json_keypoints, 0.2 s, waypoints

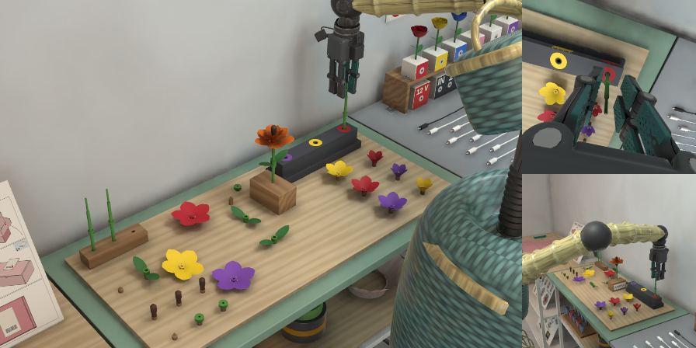R 773 -472 189, 0 0 -100, -6 -100 0, 26. Base. Camera -335 905 1126, 59 -58 -57, -70 -72 0
{"arm": {"points": [772.8, -471.8, 309.0, 774.1, -448.9, 189.0, 771.2, -494.8, 189.0]}, "base": [0.0, 0.0, 0.000]}

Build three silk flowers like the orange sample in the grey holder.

{"arm": {"points": [772.7, -470.1, 341.8, 774.2, -447.3, 221.8, 771.3, -493.2, 221.9]}}
